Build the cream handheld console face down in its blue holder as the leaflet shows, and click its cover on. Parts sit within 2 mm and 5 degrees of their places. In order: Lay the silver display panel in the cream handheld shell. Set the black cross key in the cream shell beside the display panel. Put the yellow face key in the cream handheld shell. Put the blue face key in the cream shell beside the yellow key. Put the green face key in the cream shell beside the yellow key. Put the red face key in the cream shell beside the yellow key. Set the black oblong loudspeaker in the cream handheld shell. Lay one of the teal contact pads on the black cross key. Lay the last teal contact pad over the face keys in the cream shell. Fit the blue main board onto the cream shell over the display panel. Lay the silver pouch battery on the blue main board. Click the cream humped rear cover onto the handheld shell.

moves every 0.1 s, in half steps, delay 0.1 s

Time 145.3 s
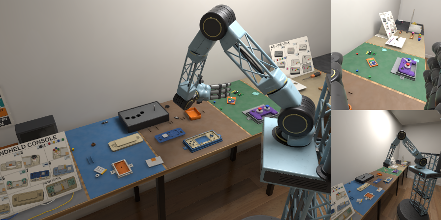C533 R566703624567511573574495433152t500408676i530590678m500590678r470590678e552589544

hold
Ri500503499r500503499
Ri500513494r500513494
Ri500520490r500520490
Ri500528482r500528482
Ri500522485r500522485
Ri500515489r500515489
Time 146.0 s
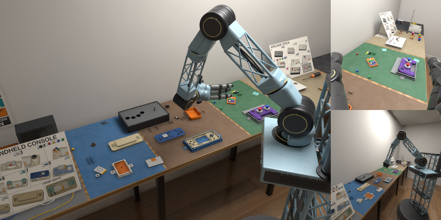C533 R566703624567511573574495433152t500407676i530613666m500590678r470613666e552589544

Ri500508494r500508494
hold
hold
R494512488495504506500t500504500m500497500
R484534468486512515500t500507500m500493500
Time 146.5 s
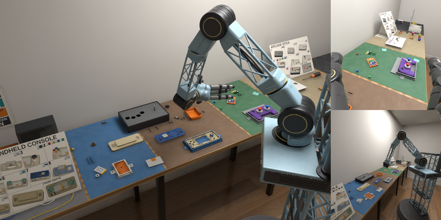C533 R566704624567512573574495433152t500407676i530624658m500590678r470624658e552589544

R471554446476518526500t500510500m500490500
R457564433470522534500t500511500m500489500
R442564423468522540500t500510499m500490499
R430560420468520540500t500508499m500489499
R418550421469518541500t500506499m500489499
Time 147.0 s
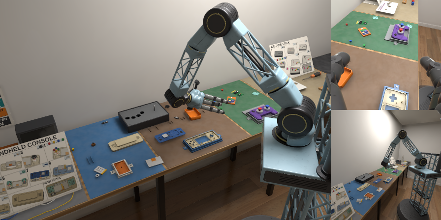C533 R553720605569549553562497422127t500423676i530624658m500573678r470624658e556586545

R411542422471516542500t500506500m500489500
R406530424473514542500t500507500m500489500
R402524426475514543500t500508500m500489500
R399516429477512542500t500509500m500489500
R395508432478510541500t500509500m500488500
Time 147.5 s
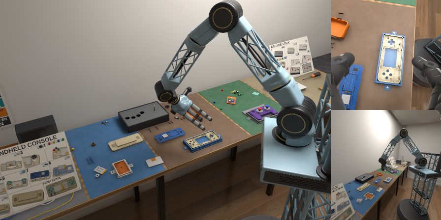C533 R529729584551580531553499415101t500432676i530624658m500557678r470624658e561582545

R393502431478510541500t500509500m500488498
R392500433481508540500t500509500m500488492
R392500433481508540500t500509500m500491491
R393500431482508538500t500509500m500495493
R394500434483508536500t500509500m500497495
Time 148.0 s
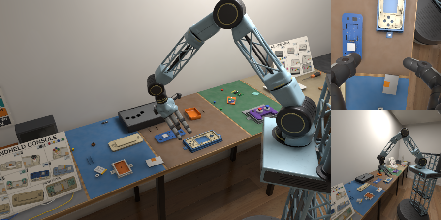C533 R503730568526595515547502412075t500443676i530624658m500541670r470624658e563580545

R396506435482508533500t500509497
R407508440483510530500t500511492
R422510449485508526500t500510491
R448508466490504520500t500506501i500499500m500491497r500499500
R476504484t500500499i500501499m500500499r500501499
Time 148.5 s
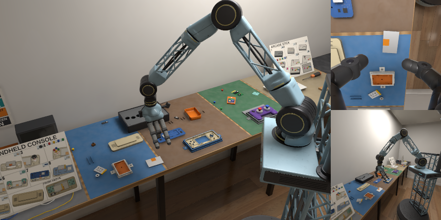C533 R479731552502600501540500408058t500457669i530624658m500538666r470624658e561583547

Rt500501495
Rt500506496i500502498m500495499r500502498
Rt500500496i500503497m500503501r500503497
R500504500t500499497i500504496r500504496
R500514500e502516505
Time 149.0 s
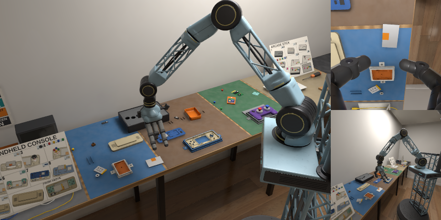C533 R478732551500600500539500408051t500461666i530620661m500535665r470620661e561583548

R500526500t500499498i500505496r500505496e502530505
R500540500i500505496r500505496e501542503
R500550500e497546501
R500554500i500501499r500501499e495550502
R500550500e496548503
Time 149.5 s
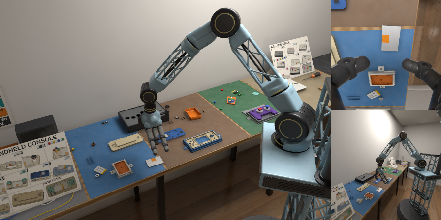C533 R478741551500600500539500408056t500460664i530624657m500539666r470624657e561591549

R500544500e500544500
R502542501e500544500
R500542500e500542500
R500542500e500542500
R500540500e501542498
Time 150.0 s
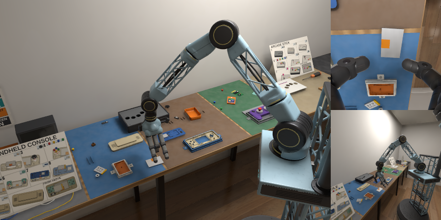C533 R478753551500600500539500408056t500460664i530624658m500539666r470624658e560603549

R500540500e501542498
R500540500e500542500
R500542500e499542502
R500540500e500542500
R500534500e504538497
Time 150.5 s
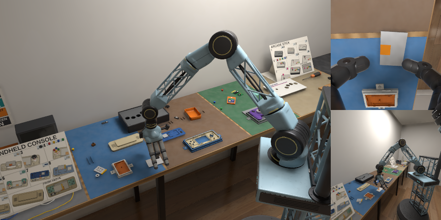C533 R478764551500600500539500408056t500460664i530624658m500539666r470624658e560614549

R500520500e506528496
hold
hold
hold
hold
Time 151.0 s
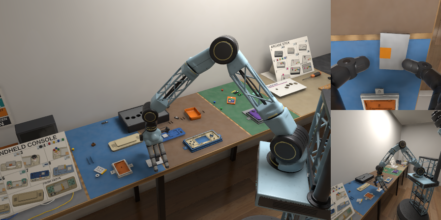C533 R478768551500600500539500408056t500460664i530624658m500539666r470624658e561619549

hold
R508516488500502500500
R512532479498502499500
R512538479
R508534488
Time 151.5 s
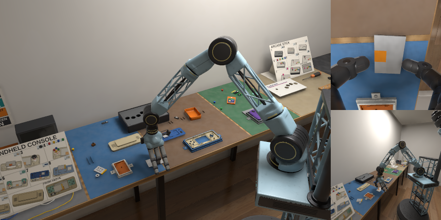C533 R480773548500600500539500408056t500460664i530624658m500539666r470624658e559621548

R503526495
R501518498
R500510500
Rt500499501
hold
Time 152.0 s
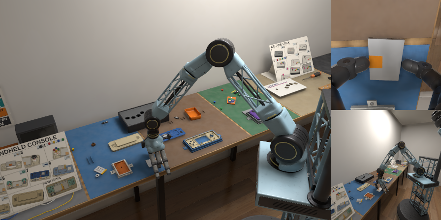C533 R480776547500600500539500408055t500460663i530624658m500539666r470624658e557622548

hold
R502508501t500503495m500496495
Rt500505495m500495494
Rm500495495
Rt500501502i500501499m500499501r500501499
R501502498t500501503i500499501m500496501r500499501
R500502500i500494505r500494505
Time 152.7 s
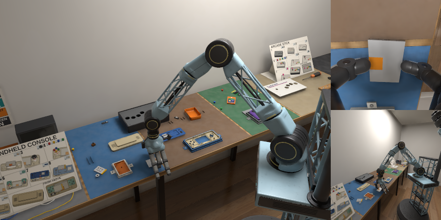C533 R480777547500600500539500408050t500462660i530623658m500536662r470623658e557623548

R500500500t500503500i500492506m500495498r500492506
R500496500i500492507r500492507
R500488500t500504498i500492506m500495498r500492506
R500480500i500492505r500492505
R500470500i500494504r500494504
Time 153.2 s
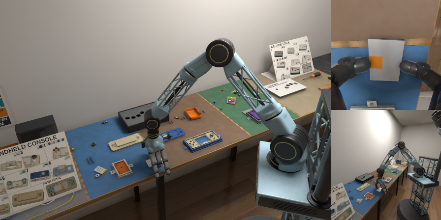C533 R480776547500600500539500408047t500463661i530614666m500533661r470614666e558622548

R500464500i500495503r500495503
R500474500i500494503r500494503
Ri500495503r500495503
Ri500495503r500495503
Ri500496502r500496502
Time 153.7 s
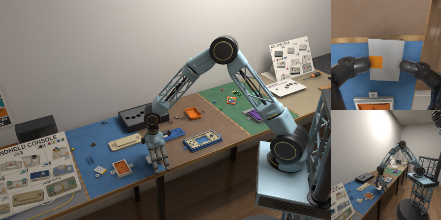C533 R480770547500600500539500408048t500463660i530604672m500534661r470604672e561619548

R502494501500504500500
R515476510502518505500
R533454518505536513500
R551442527505552522500
R559444530504564529500
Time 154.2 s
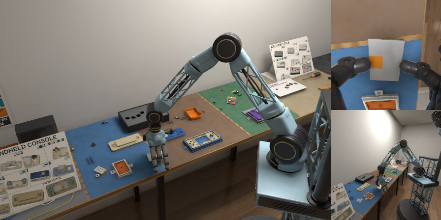C533 R483765549496600501526502404048t500463660i530600674m500534661r470600674e566614544

R561454534501570529500
R560460533498572528500
R561470536492572521500
R560480536489574513500
R562488537487574509500
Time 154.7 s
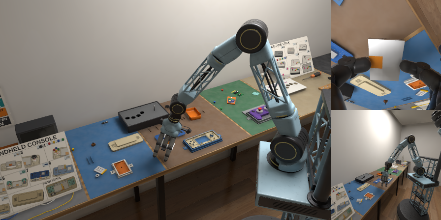C533 R498754558475596510464500407048t500463660i530600674m500534661r470600674e586599531

R559494535486574506500
R558498537484574506500
R556500536484574506500
R559500535484574506500
R559498535486574506500
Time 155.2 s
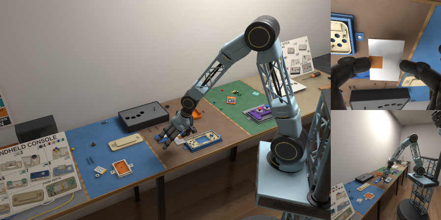C533 R515752569477596513411484458048t500463660i530600674m500534661r470600674e594595526

R558498537486574506500
R559500535486576506500
R561500538487576505500
R561504538485574504500
R561510538485574499500
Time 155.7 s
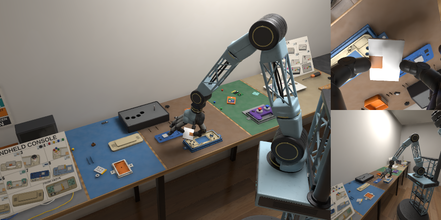C533 R530752578481597515406477526048t500463660i530600674m500534661r470600674e597593524

R563520539483574494500
R559534539479572488500
R555546538476568482500
R543556532479556483500
R532558522488542488500
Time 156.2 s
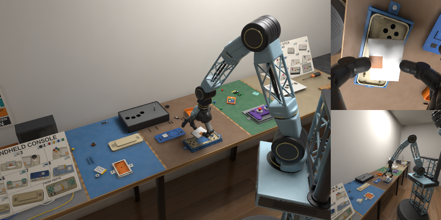C533 R546761588497600504441495581048t500463660i530600674m500534661r470600674e586599532

R519538511496522494500
R507514503
R501500498
R499500497500500500500
hold
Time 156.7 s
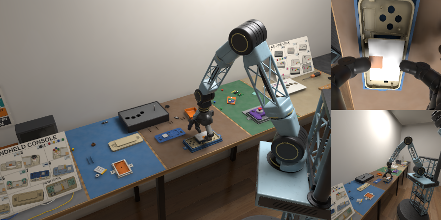C533 R549767590501600500453500588048t500463660i530600674m500534661r470600674e581602535

hold
R498508499503500504500
R496518500504500506500
R496522500
R498516499501500503500
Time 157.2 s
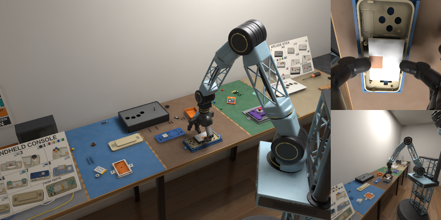C533 R548769590499600502454498589048t500463660i530600674m500534661r470600674e581603536

hold
hold
R500500500
hold
hold
R500500500
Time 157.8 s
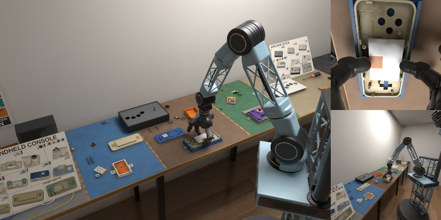C533 R548771590497600502454497589048t500463660i530600674m500534661r470600674e580603538

R500502500
hold
R500502500
R500502500
R500504500
R501502498
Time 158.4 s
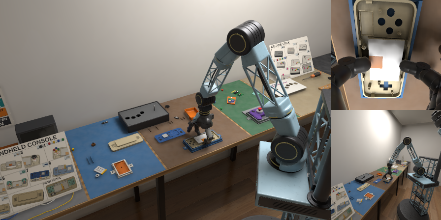C533 R548772590497600502454497589048t500463660i530600674m500534661r470600674e580604539

hold
hold
hold
R501498498t500502499m500498499
R501494498t500499500m500499500
R500492500t500499501m500501501
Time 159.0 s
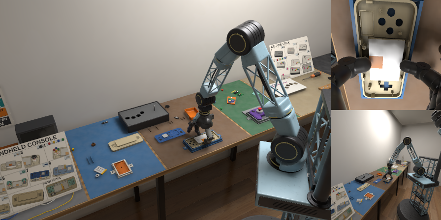C533 R548772590498600502454497589048t500463660i530600674m500534661r470600674e580604538

R499492502t500499502m500501502
R499488502t500497504i500506497m500503504r500506497
R500478500t500498503i500514491m500503504r500514491
R500464500i500516490m500503503r500516490
R500456500i500516489r500516489
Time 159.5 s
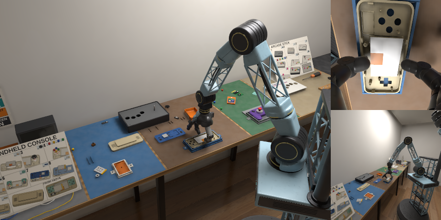C533 R548767590497600502454497589054t500460664i530611667m500538666r470611667e583601535

R500468500t500500499i500511492r500511492
Rt500500499i500508493r500508493
Rt500499500i500505496r500505496
hold
R504502502
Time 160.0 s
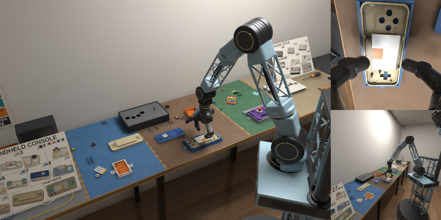C533 R548763590497600502454497589055t500460664i530624657m500538666r470624658e585599533

R513520506502500501500
R521538512
R517540510
R508530506
R501516503
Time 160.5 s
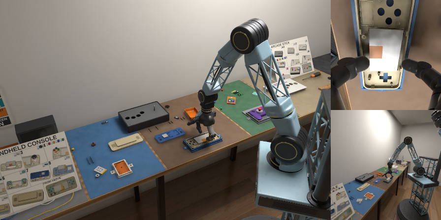C533 R551770592497600503454496589055t500459664i530624657m500538666r470624657e583602538

R498508504
R496502505
R496500503m500501500
hold
R501496498
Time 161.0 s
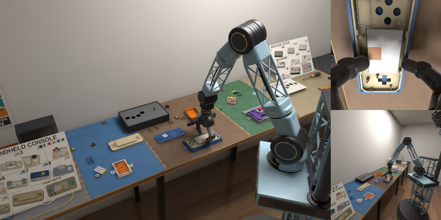C533 R551771593497600503454496589055t500459664i530624657m500538666r470624657e582603539

R503486499
R503474499
R500462500
R500456500
R500468500
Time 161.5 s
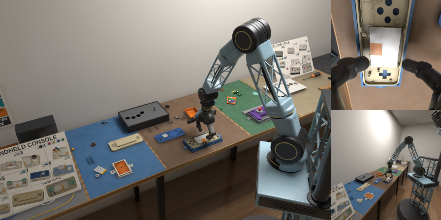C533 R551765592497600503454496589056t500459664i530624657m500538666r470624657e585601536

hold
hold
hold
R491474518502512501500t500502497m500498497
R479452539505528504500t500505494m500495494
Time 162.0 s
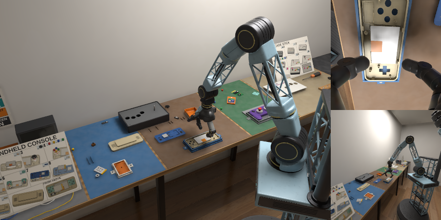C533 R551762592497600503454496589056t500459664i530624657m500538666r470624657e587599534

R465450563514544518500t500509494m500492495
R456466583522556528500t500510496m500490497
R451484596518566531500t500508498m500489499
R448494599512572530500m500494499
R448502599505574527500t500504501m500495500
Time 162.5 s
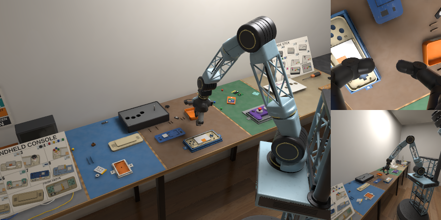C533 R540752612483597519502481598033t500470657i530624657m500526660r470624657e588598532

R447500597499576526500t500505501m500496500
R448500595496576527500t500502500m500497499
R451502592493574528500t500507497i500497502m500489495r500497502e435542524
R452502590493574528500t500501500i500500499m500499500r500500499e438546523
R450502589493574528500t500501500i500501499m500498500r500501499e441548525
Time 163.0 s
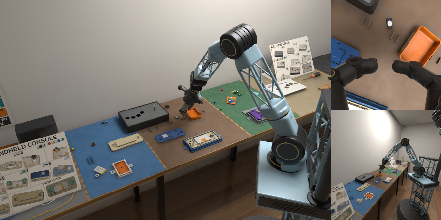C533 R525752639478593529572496570018t500476657i530622659m500517657r470622659e569610540

R450502589492574530500t500500501m500504502e442550528
R450500589491572529500m500503501e437556525
R452500586485566522500e429570523
R457500581480560515500e425582526
R459500576477554507500
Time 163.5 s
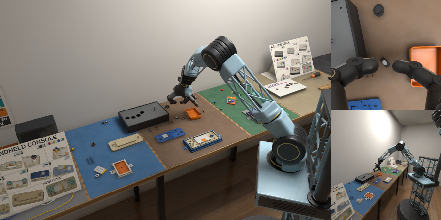C533 R514752660477592531597517519022t500476658i530625657m500521660r470625657e555623545

R462500570475548501500
R463502567475544497500
R469508560476540495500
R473518551479534492500
R477524544482528491500
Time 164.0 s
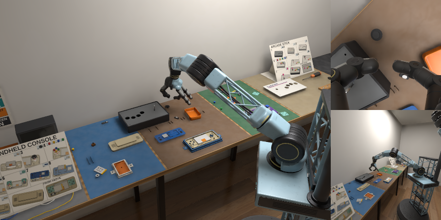C533 R504753677490598515596514474022t500476658i530625657m500521660r470625657e540648558

R476526542482526491500
R478530541481528493500
R483546536487526496500
R487560527490522497500
R491542514496514498500
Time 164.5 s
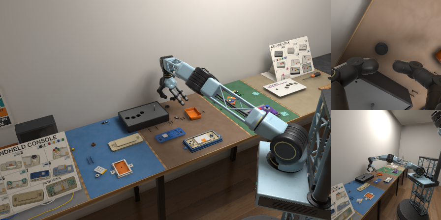C533 R499762686500600502587501450022t500476658i530625657m500521660r470625657e541673578

R497516507
hold
hold
R496526498499500502500
R495544497498500504500
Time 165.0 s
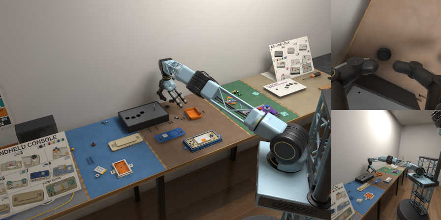C533 R498766688501600501585500447022t500476658i530625657m500521660r470625657e542679582

R496546500
R499530502
R501514498
hold
hold
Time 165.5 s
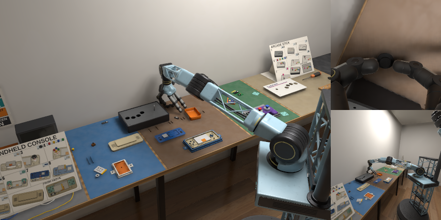C533 R497775687499600500584500446022t500476658i530625657m500521660r470625657e541683583

hold
R500488500
R500476500
R500468500
R500468500
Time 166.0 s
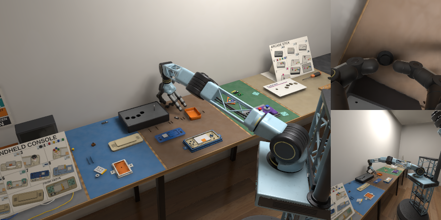C533 R497771687499600500585501447022t500476658i530625657m500521660r470625657e542681583

R500468500
R500468500
R500478500
hold
hold
